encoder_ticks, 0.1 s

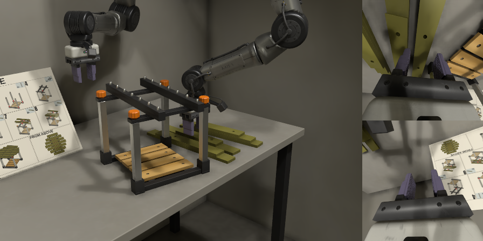R joints -7 17 -21 111 13 -98 124, 321 -201 990, 0 0 -100, 99 -15 0, 38. L joints -11 20 -64 88 -2 -65 -25, 96 77 814, 0 0 -100, 100 -2 0, 52. Torso joints 652. Base. Camera 1087 901 1317, -70 -63 -35, -66 75 -1
1966,2246,1806,3317,2200,932,3462,38,1919,2275,1325,3048,2030,1308,1759,52,652,0,0,2048

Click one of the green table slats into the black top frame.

1966,2247,1807,3317,2200,932,3462,38,1926,2257,1324,3002,2029,1336,1759,52,652,0,0,2048
